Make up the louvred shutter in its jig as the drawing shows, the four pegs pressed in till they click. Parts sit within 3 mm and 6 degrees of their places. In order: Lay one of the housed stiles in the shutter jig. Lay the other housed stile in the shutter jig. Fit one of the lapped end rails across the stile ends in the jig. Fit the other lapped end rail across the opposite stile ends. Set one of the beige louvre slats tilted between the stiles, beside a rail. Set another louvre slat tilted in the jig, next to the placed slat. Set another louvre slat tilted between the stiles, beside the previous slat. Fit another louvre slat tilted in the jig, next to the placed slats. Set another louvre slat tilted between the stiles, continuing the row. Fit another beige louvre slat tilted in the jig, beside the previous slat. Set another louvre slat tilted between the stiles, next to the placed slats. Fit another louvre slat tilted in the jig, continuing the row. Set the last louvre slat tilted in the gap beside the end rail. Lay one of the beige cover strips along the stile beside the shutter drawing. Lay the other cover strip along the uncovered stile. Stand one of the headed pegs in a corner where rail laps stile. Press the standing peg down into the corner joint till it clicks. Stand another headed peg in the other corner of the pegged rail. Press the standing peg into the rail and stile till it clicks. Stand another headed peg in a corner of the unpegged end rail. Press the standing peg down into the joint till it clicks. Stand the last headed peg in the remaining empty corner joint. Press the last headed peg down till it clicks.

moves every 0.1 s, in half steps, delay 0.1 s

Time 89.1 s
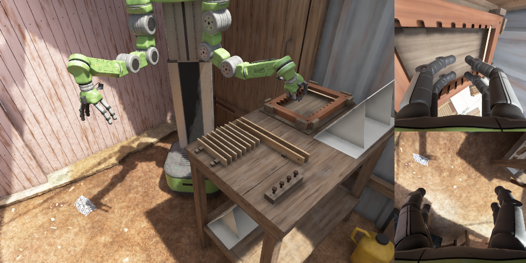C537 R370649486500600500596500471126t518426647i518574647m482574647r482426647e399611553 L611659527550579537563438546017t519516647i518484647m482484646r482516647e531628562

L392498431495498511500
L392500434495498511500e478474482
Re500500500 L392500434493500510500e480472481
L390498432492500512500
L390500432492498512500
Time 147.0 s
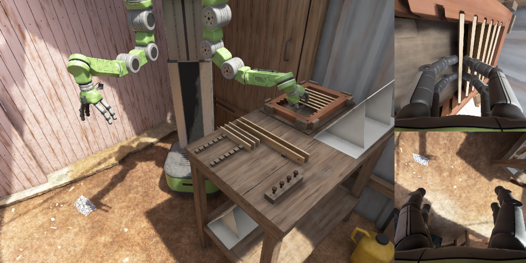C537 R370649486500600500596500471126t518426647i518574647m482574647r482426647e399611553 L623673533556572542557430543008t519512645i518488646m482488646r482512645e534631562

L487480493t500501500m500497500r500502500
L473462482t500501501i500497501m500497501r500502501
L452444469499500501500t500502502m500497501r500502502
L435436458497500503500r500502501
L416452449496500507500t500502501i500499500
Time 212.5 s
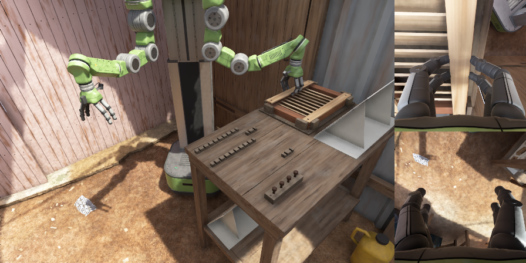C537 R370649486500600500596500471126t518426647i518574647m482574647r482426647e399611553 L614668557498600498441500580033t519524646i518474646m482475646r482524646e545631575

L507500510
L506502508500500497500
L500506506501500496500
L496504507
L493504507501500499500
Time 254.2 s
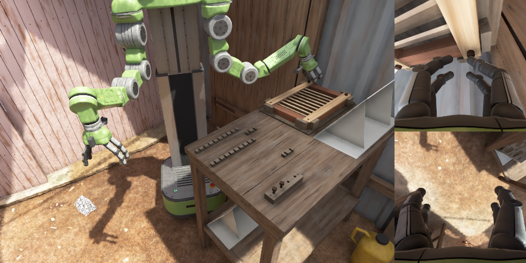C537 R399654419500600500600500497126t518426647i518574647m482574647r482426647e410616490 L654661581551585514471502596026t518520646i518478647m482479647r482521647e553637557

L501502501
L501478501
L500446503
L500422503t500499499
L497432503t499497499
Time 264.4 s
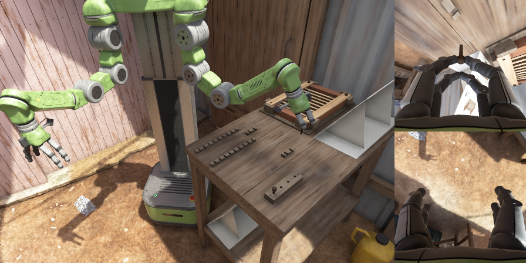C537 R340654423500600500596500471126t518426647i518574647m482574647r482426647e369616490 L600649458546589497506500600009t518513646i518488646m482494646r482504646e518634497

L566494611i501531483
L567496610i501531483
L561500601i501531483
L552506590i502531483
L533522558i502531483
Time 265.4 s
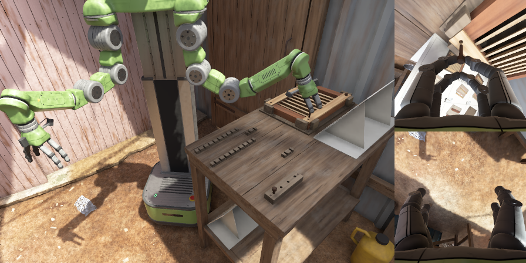C537 R340654423500600500596500471126t518426647i518574647m482574647r482426647e369616490 L619654489546589498506500600009t518513646i518488646m482494646r482504646e525635508

L497498503i502531483
Li502531483
Li502531483
Li502531483
Li502531483
Li502531483
L497500503i502531483
L493504502i502531483
L494506500i502531483
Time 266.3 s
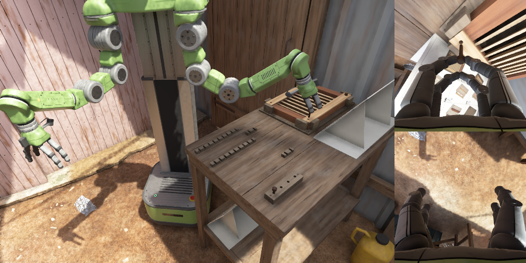C537 R340654423500600500596500471126t518426647i518574647m482574647r482426647e369616490 L619655489546589498506500600009t518513646i518488646m482494646r482504646e524636508

L499508501i502531483
L503508503501500499500i502531483
L503508503i502531483
L499510501i502531483
L499510501i502531483
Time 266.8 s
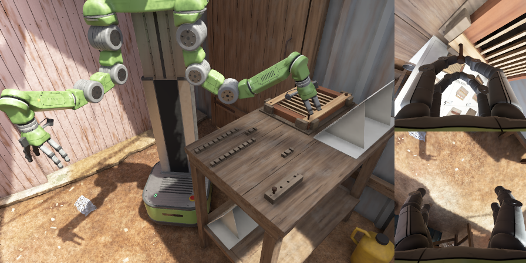C537 R340654423500600500596500471126t518426647i518574647m482574647r482426647e369616490 L619657489546589498506499600009t518513646i518488646m482494646r482504646e523637508

L499510501i502531483
L497508503i503531483
L497510503i503531483
L497510503i503531483
Li503531483
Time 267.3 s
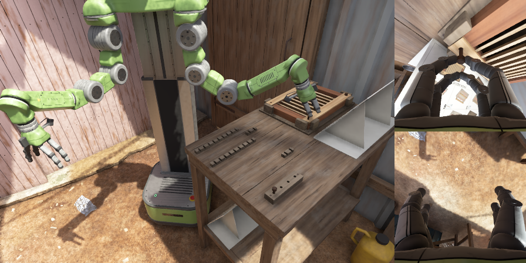C537 R340654423500600500596500471126t518426647i518574647m482574647r482426647e369616490 L618660489546589498506499600009t518513646i518488646m482494646r482504646e522638509

L499506501i503531483
Li503531483
Li503531483
Lt500482492i502525487m500524486r500475485
L499504501t500493497i501510496m500510495r500490495
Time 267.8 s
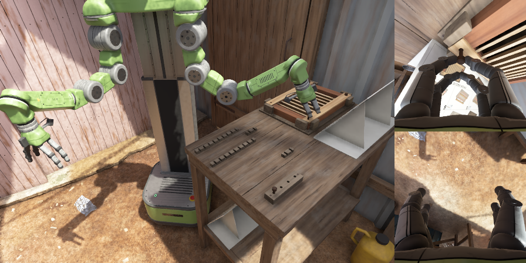C537 R340654423500600500596500471126t518426647i518574647m482574647r482426647e369616490 L618660489546589498506499600012t518515646i518487646m482493646r482505646e522638509

L499502501t500501500i500500501m500499500r500501500
Lt500501500i500499500
Lt500501500i500499500m500499500r500501500
Lt500502499i500498499m500499499r500502499
Lt500505500i500495500m500495500r500505500
Lt500509500i500492500m500489500r500514500
L497496503t500506501i500494500m500489501
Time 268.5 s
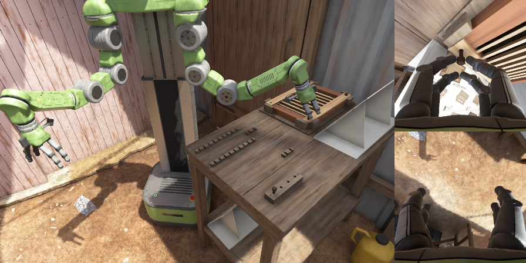C537 R340654423500600500596500471126t518426647i518574647m482574647r482426647e369616490 L618661489546589498506499600023t518521646i518482647m482487646r482511646e522638509

L499478501t500501500i500497500
L499458499t500497500
L499466483m500498500r500502500
L498490468t500499500
L498510473
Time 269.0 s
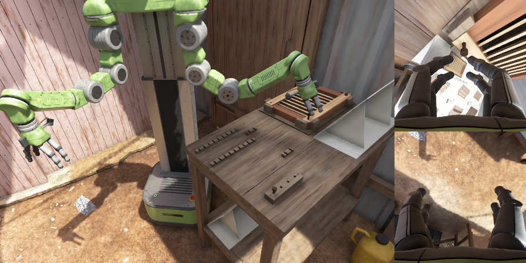C537 R340654423500600500596500471126t518426647i518574647m482574647r482426647e369616490 L618655485546589498505499600026t518521646i518479646m482480646r482521646e524636507

L498524490
L499532501
L499536504t501501501
L497540503
L499542501t502502502
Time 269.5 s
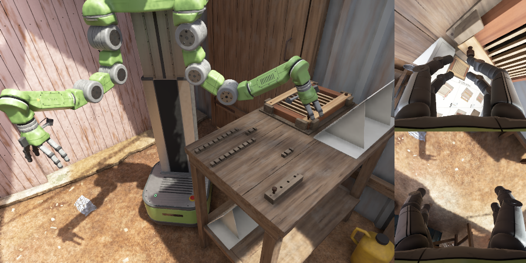C537 R340654423500600500596500471126t518426647i518574647m482574647r482426647e369616490 L618660484547588499506498600025t517519646i518479646m482479646r482521646e523638506

L499532499
Lt502502502
L497522500t502502502
hold
L499520501t502505501i500498500m500498500r500502500
L499500501t502507501i500496500m500496500r500504500
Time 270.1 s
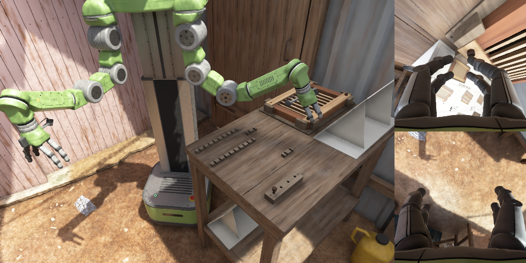C537 R340654423500600500596500471126t518426647i518574647m482574647r482426647e369616490 L618662484547588499506498600026t518520647i518479646m482479646r482521646e523638506

L497474500t502507501i500497500r500503500
L488438486497498500500t501506501
L474416467497494500500t499500499
L451440438497492500500t499498499
L434478410500490500500t499497499
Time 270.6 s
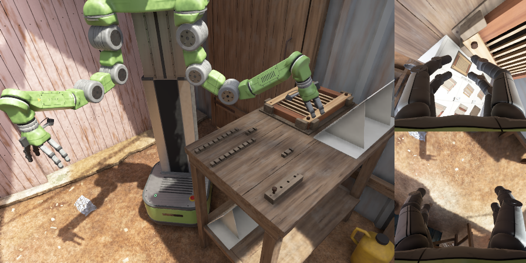C537 R340653423500600500596500471126t518426647i518574647m482574647r482426647e369616490 L615650478546589499503500600035t519527647i518476647m482475646r482524647e524634502

L426504395501488501500
L428508393499488501500
L428508396499490501500
L426506397499490501500
L426506397499490501500
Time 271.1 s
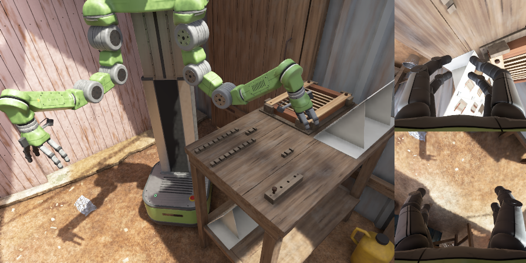C537 R340654423500600500596500471126t518426647i518574647m482574647r482426647e369616490 L596651450546589504493499600033t519525646i518476647m482475646r482524647e516634490

L426508397499488501500
L425508396499488501500
R499500501 L425506396500490500500
L425506396500490500500
L425506396497490500500
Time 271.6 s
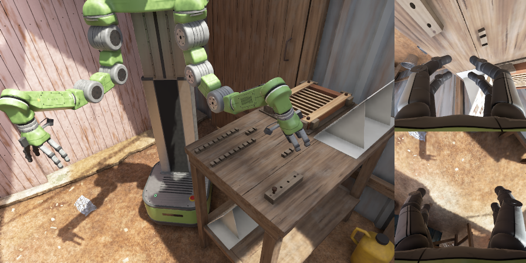C537 R340654423500600500596500471126t518426647i518574647m482574647r482426647e369616490 L576653422545589509482499598033t519525646i518476647m482475646r482524647e511629474

L426506397497490500500
L428508399499490501500
L435518409499490501500
L445532424497492500500
L465542456
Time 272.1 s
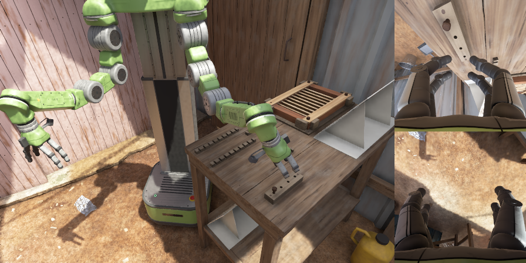C537 R340654423500600500596500471126t518426647i518574647m482574647r482426647e369616490 L558657395544589514472499596033t519525646i518476647m482475646r482524647e505619456

L487542485496500502500
L499528501
hold
hold
Le500482497
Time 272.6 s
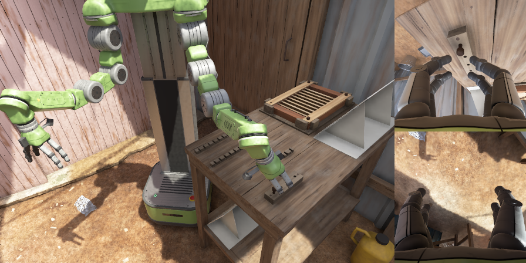C537 R340654423500600500596500471126t518426647i518574647m482574647r482426647e369616490 L555664391544589513471500596033t519525646i518476647m482475646r482524647e505621456

hold
hold
hold
hold
L499508501t500495500i500505500m500505500r500495500
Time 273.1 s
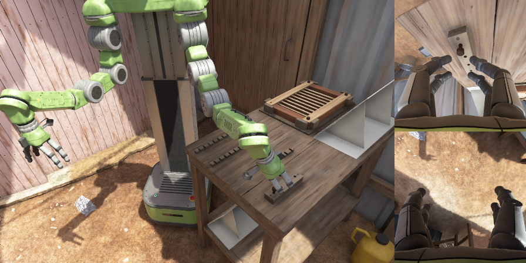C537 R340654423500600500596500471126t518426647i518574647m482574647r482426647e369616490 L555664391544589513471500596033t519525646i518476647m482475646r482524647e505621456

L499518501501500501500
Re498502496 L499522501t500495500i500505500m500505500r500495500e500492497
L499518501t500495500i500505500m500505500r500495500
Lt500495500i500505500m500505500r500495500
L500502503t500495500i500505500m500505500r500495500
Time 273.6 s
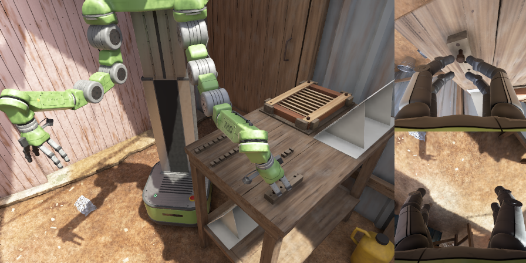C537 R340654423500600500596500471126t518426647i518574647m482574647r482426647e369617490 L554669391543589514471499596018t519517646i518483647m482482647r482517647e505620456

Lt500495500i500505500m500505500r500495500
Lt500495500i500505500m500505500r500495500
Lt500501500i500500499m500505500r500495500
Li500500499m500505500r500495500
Lm500505500r500495500
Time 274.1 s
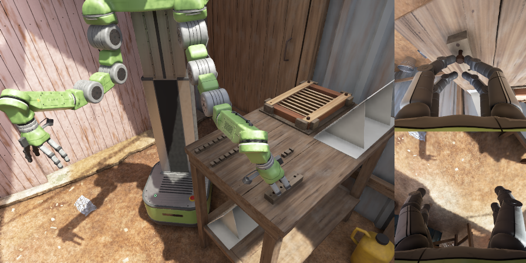C537 R340654423500600500596500471126t518426647i518574647m482574647r482426647e369617490 L555669391543589514471499596015t519515647i518485647m482490647r482510647e505620456

Lm500505500r500495500
Lm500505500r500495500
Lt500491497i500512496m500511495r500489495
Lt500482492i500524489m500522487r500477487
Lt500476488i500532482m500530479r500470479
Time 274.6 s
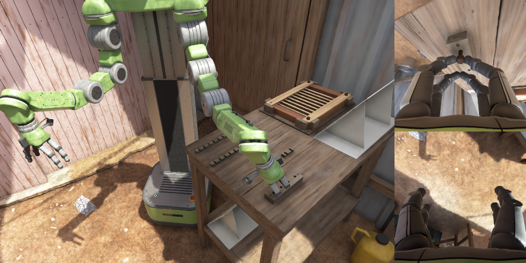C537 R340654423500600500596500471126t518426647i518574647m482574647r482426647e369617490 L555669391543589514471499596011t519513646i518487646m482494646r482505646e505620456

Lt500478489i500531483m500529481
Lr500471481
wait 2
L497494503499500499500
L497490503
L500482503
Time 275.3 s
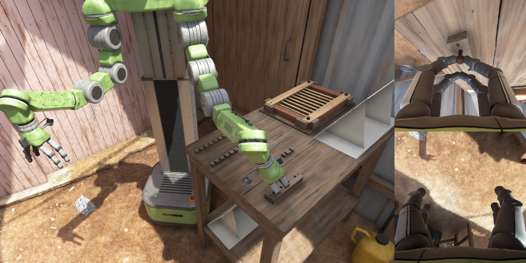C537 R340654423500600500596500471126t518426647i518574647m482574647r482426647e369617490 L554668391543589513471500596010t519512646i518487646m482495646r482505646e504621456

L500474503
L500466503
L499460504
L500452508
L502448521500496500500
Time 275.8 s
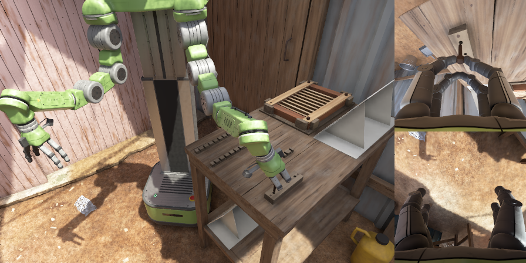C537 R340654423500600500596500471126t518426647i518574647m482574647r482426647e369617490 L555659391544589513471500596010t519512646i518487646m482495646r482505646e505618456

L512452555500488500500
L518464591500480500500
L525480617501476499500
L525490625503474500500
L526496627503472500500
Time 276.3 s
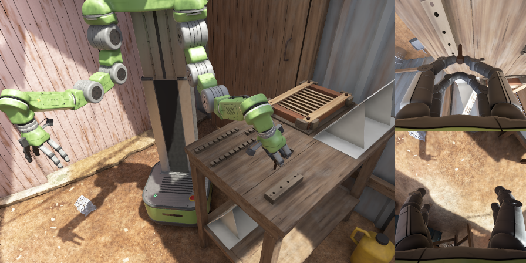C537 R340654423500600500596500471126t518426647i518574647m482574647r482426647e369617490 L559651415541589519456501590010t519512646i518487646m482495646r482505646e505623469

L526496627503472500500
L526498627503472500500
L528498628503472500500
L528496628503472500500
L526496629503472500500
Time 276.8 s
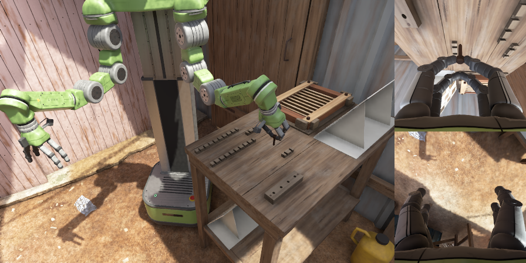C537 R340654423500600500596500471126t518426647i518574647m482574647r482426647e369617490 L566650448536589528436502577010t519512646i518487646m482495646r482505646e504624490

L526496629503472500500
L528496628503472500500
L528496628503472500500
L526496627503472500500
L526496627503472500500
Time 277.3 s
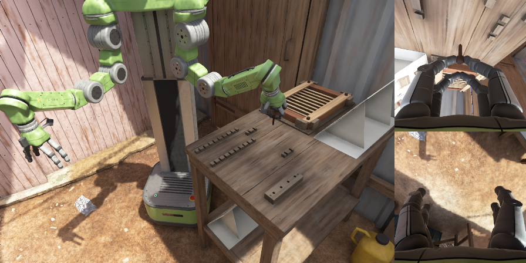C537 R340654423500600500596500471126t518426647i518574647m482574647r482426647e369617490 L572649481528589536419502559010t519512646i518487646m482495646r482505646e501624505

L526498629503474500500
L526498629501474499500
L526496629501472499500
L526496629503472500500
L528496628503474500500
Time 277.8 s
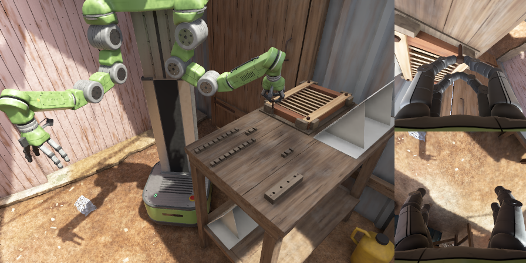C537 R340654423500600500596500471126t518426647i518574647m482574647r482426647e369617490 L579648515518589542407502538010t519512646i518487646m482495646r482505646e502627513

L525504620501476499500
L522510605501478499500
L513524568503486500500
L505532532503494500500
L500524511
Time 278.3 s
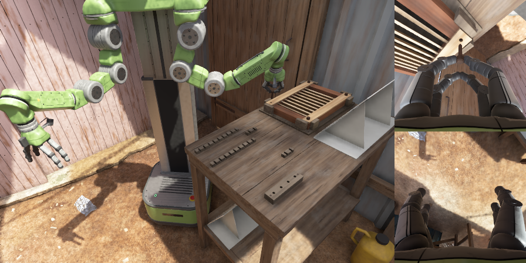C537 R340654423500600500596500471126t518426647i518574647m482574647r482426647e369617489 L583653537512589545403501523010t519512646i518487646m482495646r482505646e507632516

hold
hold
hold
hold
L500502500
L499508499
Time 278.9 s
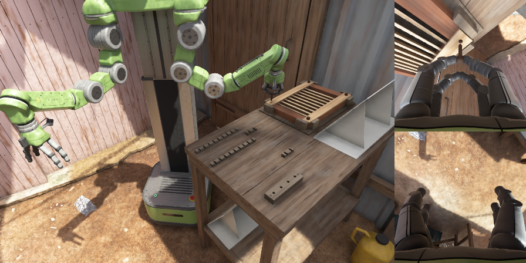C537 R340654423500600500596500471126t518426647i518574647m482574647r482426647e369617489 L583654537512588545403501523010t519512646i518487646m482495646r482505646e507633516

L497510500501500501500
L497510503
L500510506e497500500
L500510506e497498500
L500512503e497502500
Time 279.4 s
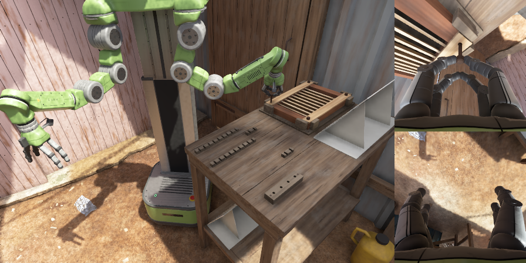C537 R340654423500600500596500471126t518426647i518574647m482574647r482426647e369616489 L583657537511588546403501523010t519512646i518487646m482495646r482505646e506633516

L500512503e499506499
L499510501e497504500
L499510501
L500510500
L500510500
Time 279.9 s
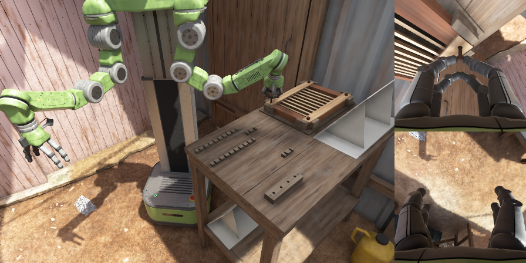C537 R340654423500600500596500471126t518426647i518574647m482574647r482426647e369617489 L583660537511588546403501523009t519512646i518487646m482495646r482505646e505635516

L499510501
L500508503
hold
hold
hold
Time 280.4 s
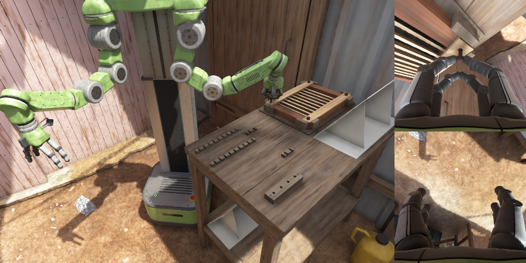C537 R340654423500600500596500471126t518426647i518574647m482574647r482426647e369617489 L583661537512588546403501523009t518512646i518487646m482495646r482505646e505635516

L499502501t500489496i500517493m500515492r500484492
Lt500499500i500501500m500501500r500499500
Lt500501500i500499500m500499500r500501500
L500502503t500501500i500499500m500499500r500501500
Lt500502499i500499499m500499499r500501499
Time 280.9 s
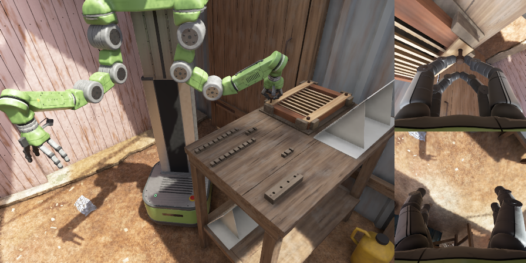C537 R340654423500600500596500471126t518426647i518574647m482574647r482426647e369617489 L582661537511588546403501523013t518514646i518485647m482493646r482507647e505635516

Lt500502499i500498499m500498499r500502499
Lt500509500i500492500m500488500r500512500
L499496501t500507501m500488501r500513501
L501476501t500504501i500496501m500490501
L506462500i500500501
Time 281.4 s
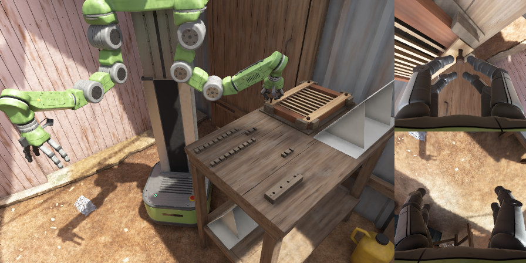C537 R340654423500600500596500471126t518426647i518574647m482574647r482426647e369617489 L582660537511588546403501523028t518522646i518478646m482482646r482517647e506634516

L521470495t500499500
L534494493i500501500m500499500r500501500
L528514496
L511526500
L500530500
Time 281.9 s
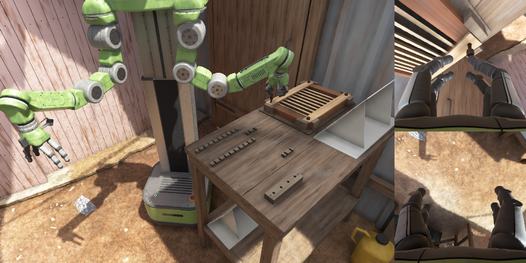C537 R340654423500600500596500471126t518426647i518574647m482574647r482426647e369617489 L588657535511588546403500523026t518520646i518479647m482479647r482520647e511633516

L496536502
L497544503
L503542503t502503502
L501530501
Lt502504503
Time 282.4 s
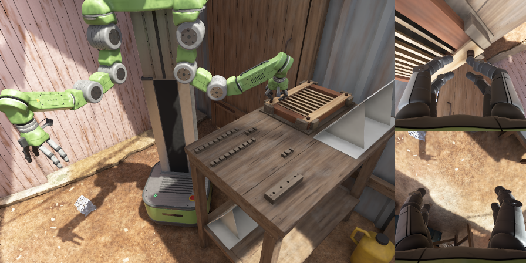C537 R340654423500600500596500471126t518426647i518574647m482574647r482426647e369617490 L588662535511588546403501523025t517520645i518479647m482479647r482521647e511636516

hold
Lt503505503
L501520501t503509503i500497500m500497500r500503500
L501506501t503516503i500492500m500491500r500509500
L501484501t503524502i500486500m500486500r500514500
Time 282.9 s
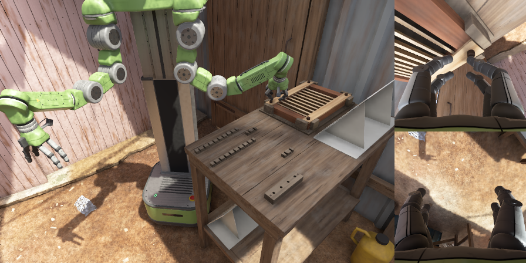C537 R340654423500600500596500471126t518426647i518574647m482574647r482426647e369617489 L588662536511588546403500523029t519521646i518476647m482476647r482523647e511635516

L499452501t502526501m500488500
L497422503t500510499
L496414502t498497499
L497420503t498492500
L500442503t499494500
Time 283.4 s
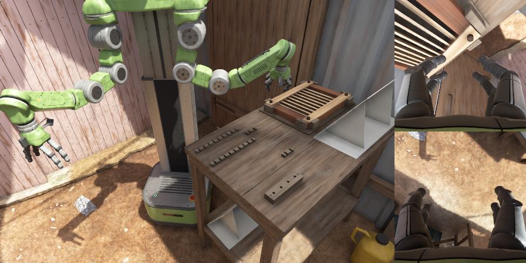C537 R340654423500600500596500471126t518426647i518574647m482574647r482426647e369617489 L588644535512588546403501523058t519539647i518465647m482465647r482535647e513625515

L500462503
L501482501
L501494501
hold
hold
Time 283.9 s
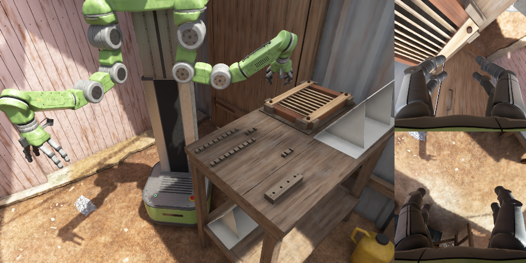C537 R340654423500600500596500471126t518426647i518574647m482574647r482426647e369617489 L588639535511588546403501523056t519536647i518465647m482465647r482535647e514620515

L497500503
Le493482502
hold
Le496484502
hold
Le497486500
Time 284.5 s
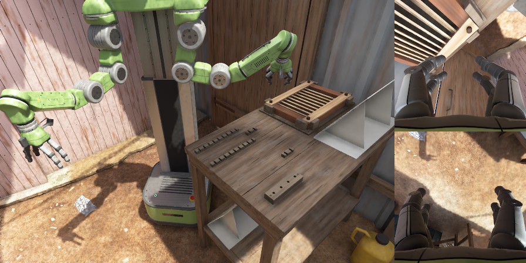C537 R340654423500600500596500471126t518426647i518574647m482574647r482426647e369617489 L588639535511588546403501523056t519536647i518465647m482465647r482535647e514620515

Le497486500
Le497486500
hold
hold
hold
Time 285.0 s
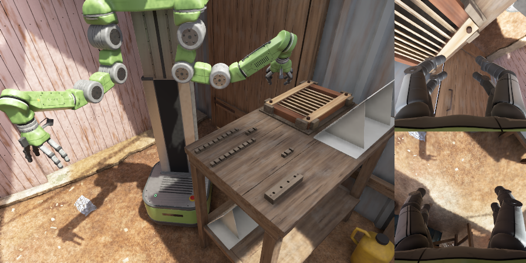C537 R340654423500600500596500471126t518426647i518574647m482574647r482426647e369617489 L588639535511588546403501523056t519536647i518465647m482465647r482535647e514620515

done
